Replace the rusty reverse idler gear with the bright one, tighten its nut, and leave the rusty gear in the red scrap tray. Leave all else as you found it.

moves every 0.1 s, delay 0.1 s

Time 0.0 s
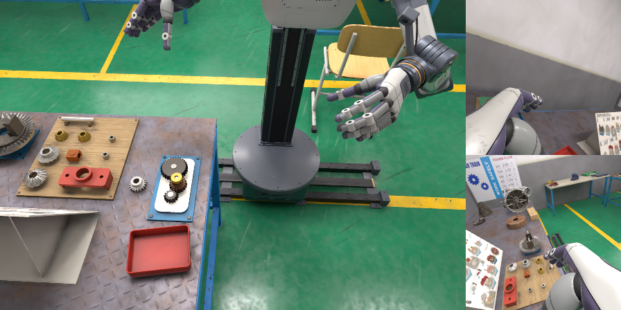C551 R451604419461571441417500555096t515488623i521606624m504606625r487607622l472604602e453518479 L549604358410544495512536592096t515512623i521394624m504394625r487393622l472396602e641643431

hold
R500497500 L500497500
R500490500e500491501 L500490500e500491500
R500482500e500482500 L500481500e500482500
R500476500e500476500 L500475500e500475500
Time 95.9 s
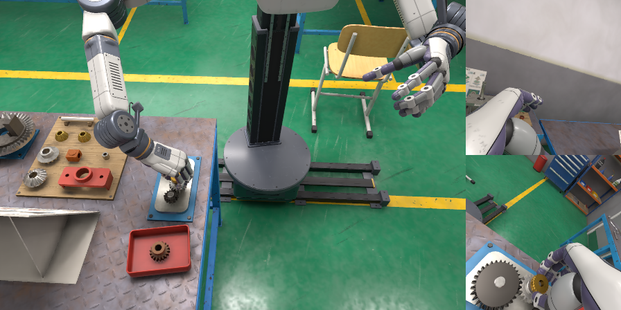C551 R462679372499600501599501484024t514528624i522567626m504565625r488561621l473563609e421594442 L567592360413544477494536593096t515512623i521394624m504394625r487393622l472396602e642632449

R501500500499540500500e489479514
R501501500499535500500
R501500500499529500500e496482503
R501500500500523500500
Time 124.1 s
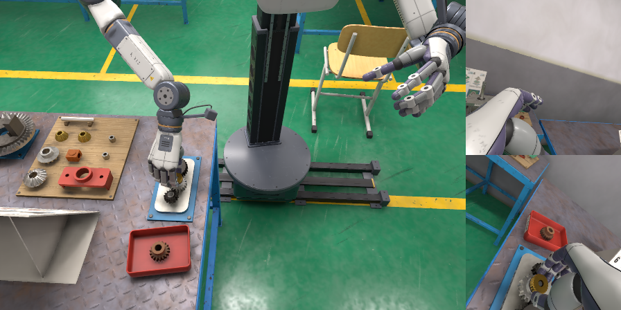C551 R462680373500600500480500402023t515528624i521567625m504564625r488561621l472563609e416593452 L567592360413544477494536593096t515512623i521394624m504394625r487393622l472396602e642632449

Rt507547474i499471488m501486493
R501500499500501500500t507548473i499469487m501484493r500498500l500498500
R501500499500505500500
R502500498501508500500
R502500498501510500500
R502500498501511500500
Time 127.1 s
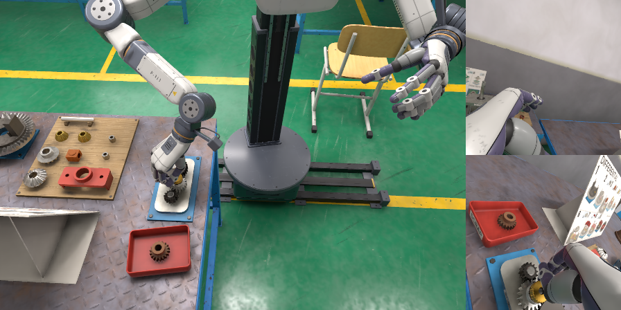C551 R461680370500600499419499442000t528568607i517557623m504557624r488558622l472559609e425604442 L566593359413544478494536593096t515512623i521394624m504394625r487393622l472396602e642632449

Rt494506497i503476489m501486494r500496500l500496500
hold
Rt493507496r500498500
R507500507t491504498i500479490m502487494r500498500l501499500
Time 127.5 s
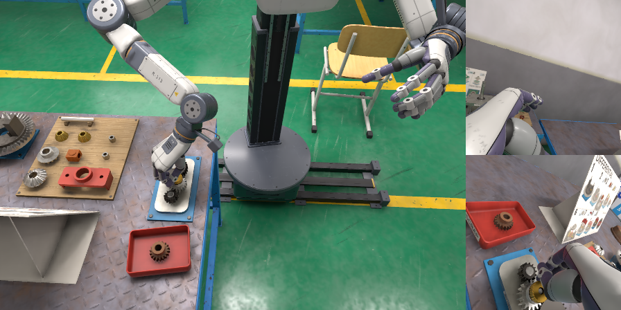C551 R461680371499600498416499445000t531568608i520556624m502556625r488553622l472555609e426605441 L566593360413544477494536593096t515512623i521394624m504394625r487393622l472396602e642632449

Rt490498503i499483493m503490496l500499500
R502498501500500500500t489492507i499487495m502491497l500499500
Rt489485509i500491496m501493497
Rt491479511i503497498m500496498
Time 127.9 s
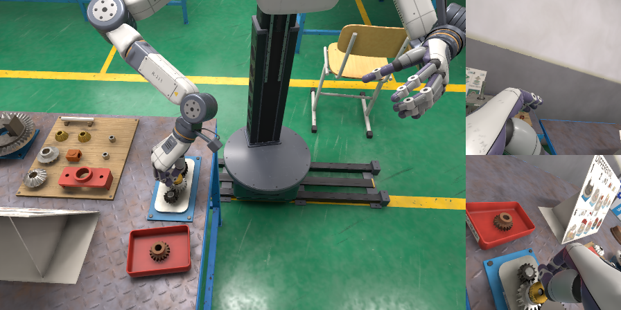C551 R460680370499600498416498445000t528566610i517556624m504555625r488552622l472554609e426605441 L567593360413544477494536593096t515512623i521394624m504394625r487393622l472396602e642632449

Rt490473513i502503500m501499499
Rt490473513i502504500m501499499
Rt492478509i500503500m500499499r500501500l500501500
R502498503503500499500t492477507i500507501m500505500r499508501l499508501
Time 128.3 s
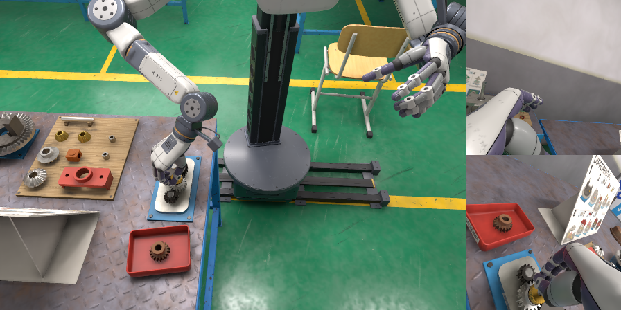C551 R461679370499600497416498445000t525551618i519560624m504557626r488552622l472554609e426605441 L567592360413544477494536593096t515512623i521394624m504394625r487393622l472396602e642632449

R502497503t493468507i499515501m500514500r500516501l499518501
R502495504503500499500t493465506i501517501m500516500r500518500l500520500
R503497505t493467504m500514500r501512499l501513500
R501500503t494477500i502505500r500511499l501509499
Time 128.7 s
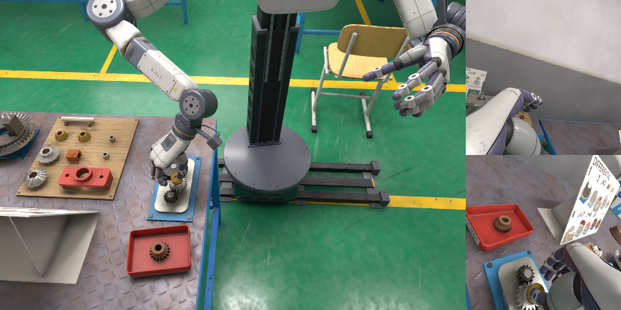C551 R461677371500600499416500445035t519524625i518576625m504571625r487569622l472573610e426604441 L567592360413544477494536593096t515512623i521394624m504394625r487393622l472396602e642632449

Rt497493499i501500500
Rt500502500i501499500
Rt501505500r500501500
Rt501504500
